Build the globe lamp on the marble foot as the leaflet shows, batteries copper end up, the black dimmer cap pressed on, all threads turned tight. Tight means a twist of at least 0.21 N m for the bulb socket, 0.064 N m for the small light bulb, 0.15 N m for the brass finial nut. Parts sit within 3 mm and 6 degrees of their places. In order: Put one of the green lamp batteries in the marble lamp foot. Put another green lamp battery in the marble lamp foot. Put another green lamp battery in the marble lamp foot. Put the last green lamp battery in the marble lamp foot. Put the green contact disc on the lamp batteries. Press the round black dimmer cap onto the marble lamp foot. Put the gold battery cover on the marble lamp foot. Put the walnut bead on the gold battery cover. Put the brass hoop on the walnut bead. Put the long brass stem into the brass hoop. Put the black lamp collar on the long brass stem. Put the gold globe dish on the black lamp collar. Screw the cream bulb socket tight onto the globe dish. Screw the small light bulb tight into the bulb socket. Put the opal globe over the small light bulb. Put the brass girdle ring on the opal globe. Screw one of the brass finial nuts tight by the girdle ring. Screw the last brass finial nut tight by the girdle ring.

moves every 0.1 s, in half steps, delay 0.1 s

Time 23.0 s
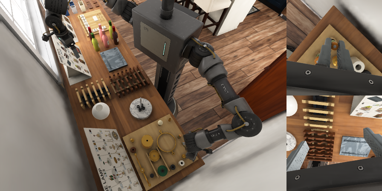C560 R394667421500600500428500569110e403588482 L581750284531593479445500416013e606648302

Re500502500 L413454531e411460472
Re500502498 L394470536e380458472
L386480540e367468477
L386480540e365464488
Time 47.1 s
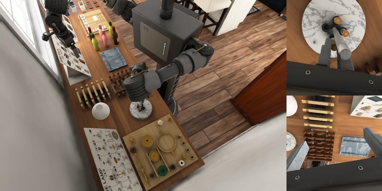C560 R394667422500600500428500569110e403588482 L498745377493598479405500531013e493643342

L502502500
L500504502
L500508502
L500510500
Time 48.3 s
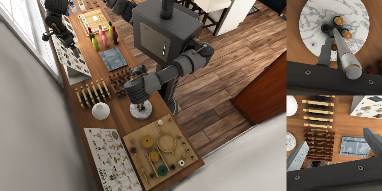C560 R394667422500600500428500569110e403588482 L498750377493598480405500531013e493648342

L502512500
L500512500
L500510500
L500508500
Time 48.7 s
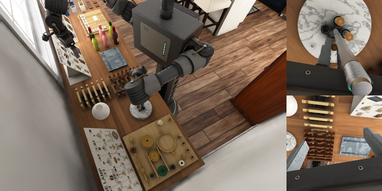C560 R394667422500600500428500569110e403588482 L498753377493598480405500531013e493651342

L500504500
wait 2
L500502500500500500510
L500502500500500500509
hold
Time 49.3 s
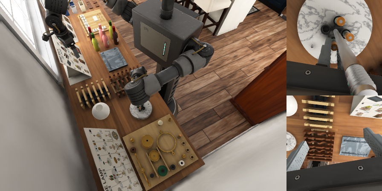C560 R394667422500600500428500569110e403588482 L498753377493598479405500531013e494651342

hold
L500494500
L500482500
L500458500e496458499
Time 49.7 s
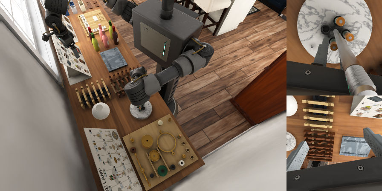C560 R394667421500600500428500569110e403588482 L498753377493598479405500531022e494651342

Re500498500 L500432502e495428503
L500408500e497404505
L502394501e504390501
L501388494500500500504e519380493
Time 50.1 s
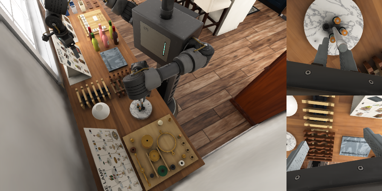C560 R394668421500600500428500569110e403588482 L498738377493598480405500531022e493639343

L502390481e535360493
L501410454e558380467
L501440421e581424427
L499472395e597470398
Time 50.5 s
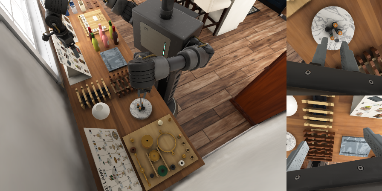C560 R394667422500600500428500569110e403588482 L498719371493598479405499531026e499614341

L500494381
L500504381e605522398
L500506383
L505506386500500500500
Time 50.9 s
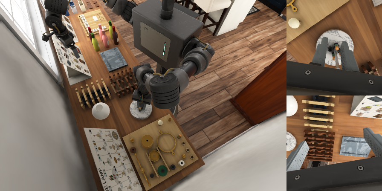C560 R394667421500600500428500569110e403588482 L498717351493598480405500531026e519612320

L514508388
L529514390
L545520398
L565528412e606528460
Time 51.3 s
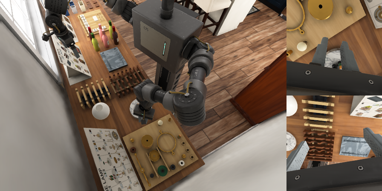C560 R394667422500600500428500569110e403588482 L501719326494598481405500531026e540617307

L583534435e609536465
L597538458e610542471
L606538480e612554479
L608540496e612558485
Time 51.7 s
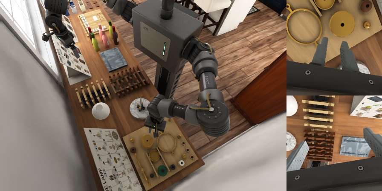C560 R394667421500600500428500569110e403588482 L518726314493598480405500531026e562624299

L609540507e610556494
L610540510
L609542515e616554511
L607540515e627558523
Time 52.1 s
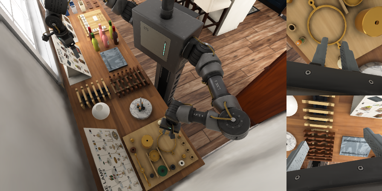C560 R394667421500600500428500569110e402588482 L540734315493598480405500531026e584635297

L604538512e628546535
L591538511e615540540
L572536509e594536541
L547534507
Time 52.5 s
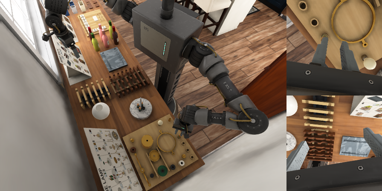C560 R394667421500600500428500569110e403588482 L559742317493598480405500531026e609645303

L521528503
L506518501
L500508500
hold
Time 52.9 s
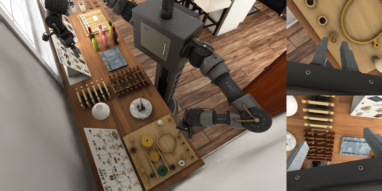C560 R394667421500600500428500569110e403588482 L564747318493598480405500531026e617649307

L500500500
hold
L500502500
L500512500
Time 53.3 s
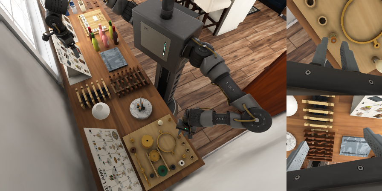C560 R394667422500600500428500569110e403588482 L564747318493598480405500531026e617649307

L500524500
L500540500
L500548500
L500542500
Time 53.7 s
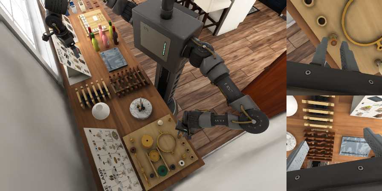C560 R394667422500600500428500569110e403588482 L564753318493598480405500531026e616651307

L500528500500500500500
L500514500
hold
hold
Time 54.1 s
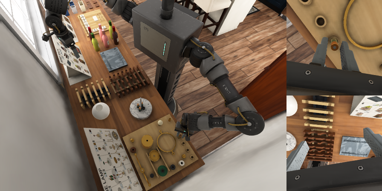C560 R394667421500600500428500569110e403588482 L564758318494598480405500531026e615654306

L500500500500500500474
hold
hold
hold
hold
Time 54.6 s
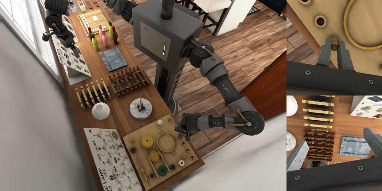C560 R394667421500600500428500569110e403588482 L564758318494598480405500531013e615654306

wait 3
L500488500
L500472500
L498450500
L492440502500502500500
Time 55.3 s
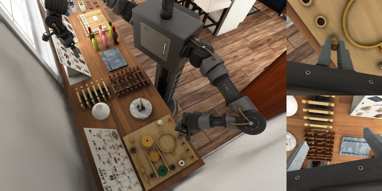C560 R394667421500600500428500569110e403588482 L564755318493598480405500531013e615653307

L466452502500514500500
L435476503500528500500
L415490504500538498500e409496463
L408494504500540498500e407498465
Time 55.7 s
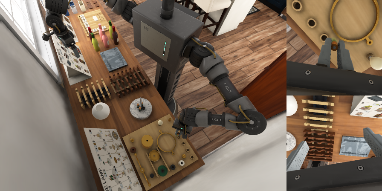C560 R394667422500600500428500569110e403588482 L555747318491598481410500543013e611650304

L411494505500540500500e413494474
L413494507500540502500
L414494511500540502500
L417494514500540500500
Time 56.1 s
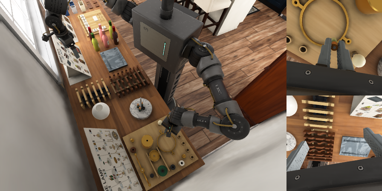C560 R394668421500600500428500569110e403588482 L537746319486598484425500566013e593649299

L422494519500540500500
L428494526500540500500
L434494535500538500500
L440494541500538500500
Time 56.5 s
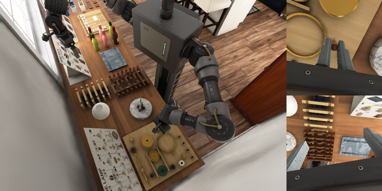C560 R394668421500600500428500569110e403588482 L522745324483598489446500584013e579649297

L448494548500540502500
L452494555500540502500e437498503
L460494563500540500500
L465494568500538500500
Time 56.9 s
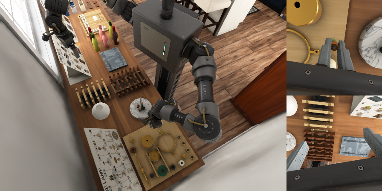C560 R394667421500600500428500569110e403588482 L512744334480598494470500595013e566650297

L471494577500538500500
L475494582500540500500
L478494586500540500500
L480494585502540500500
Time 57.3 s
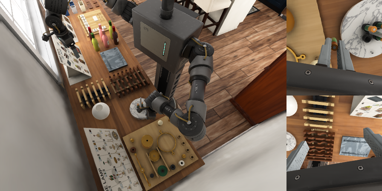C560 R394667421500600500428500569110e403588482 L506743349479598499497500600013e551651300

L481494583502538500500
L482496578500534500500e415500533
L486502567500530500500
L488510552500524500500
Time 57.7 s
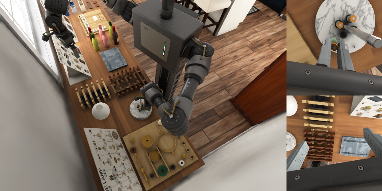C560 R394667421500600500428500569110e403588482 L503742365480598505522500597013e534652306

L493516531500514500500
L499518513
L502514501
hold
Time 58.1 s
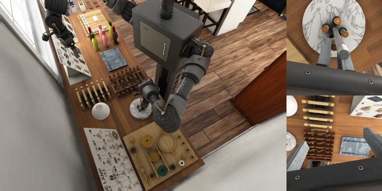C560 R394667422500600500428500569110e403588482 L501745371480598506531500595013e527655310

L500500500
hold
hold
hold
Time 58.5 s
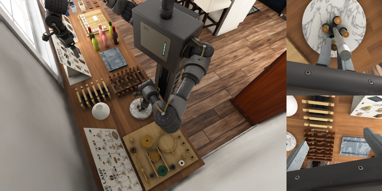C560 R394667421500600500428500569110e403588482 L502745371480598506531500595013e527656310

hold
hold
L500502500
L498506500
L500510500
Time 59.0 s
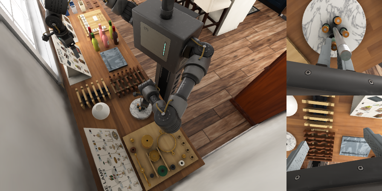C560 R394667421500600500428500569110e403588482 L501745371480598506531500595013e527656310

L500512500
L500512500
L500510500
L500510500
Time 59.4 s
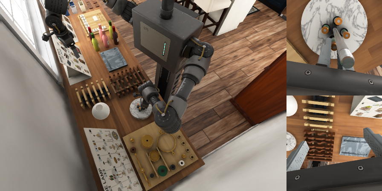C560 R394667421500600500428500569110e403588482 L501748371480598506531500595013e528659310

L500512500
L500512500
L500512500
L502510500
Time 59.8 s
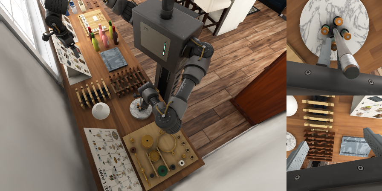C560 R394667422500600500428500569110e403588482 L501750371480598506531500595013e529661310

L502512500
L500512500
L500512500
L500510500
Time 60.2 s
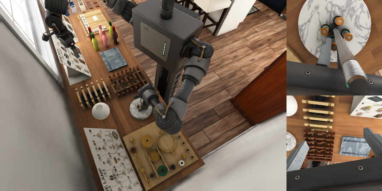C560 R394667422500600500428500569110e403588482 L501752371480598506531500595013e530663310

hold
hold
hold
L500502500500500500510
L500502500500500500509
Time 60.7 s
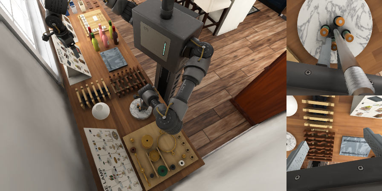C560 R394667422500600500428500569110e403588482 L501753371480598506531500595013e530664310

hold
hold
hold
hold
L506496499
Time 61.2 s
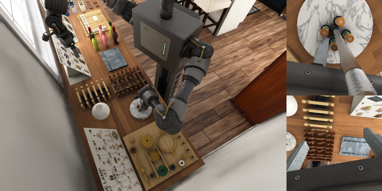C560 R394667421500600500428500569110e403588482 L501754371480598506531500595022e530665310

L516490496
L532480488
L552472475500498502500
L565468453501494504512
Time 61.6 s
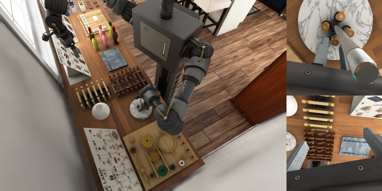C560 R394667422500600500428500569110e403588482 L504752370480598506531500595022e532663309

L567472428501488506500
L556482410500482508500e666478454
L543492397500476510500e682482468
L533498389500474510500e682486485
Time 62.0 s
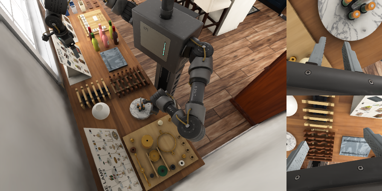C560 R394667421500600500428500569110e403588482 L516746357476597505523501597034e557659300

L528500388501474512500e672488504
L527500391501474512500
L528502388501474512500
L530502386501474512500
